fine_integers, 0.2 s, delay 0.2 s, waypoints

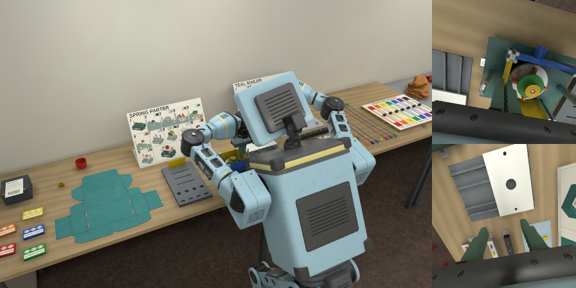R 614 -224 980, -1 0 -100, 100 -2 -1, 60. L 481 35 913, -1 -1 -100, 0 100 -1, 3. Base. Camera -766 738 2002, 74 -33 -58, -42 -91 -1
61433,-22442,97970,-22404,-21972,82,5998,48075,3499,91273,-16,-31304,81,274,0,0,0

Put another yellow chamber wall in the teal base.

61441,-22444,97985,-22404,-21970,84,5998,48083,3502,91261,-74,-31310,9,1174,2,6,0
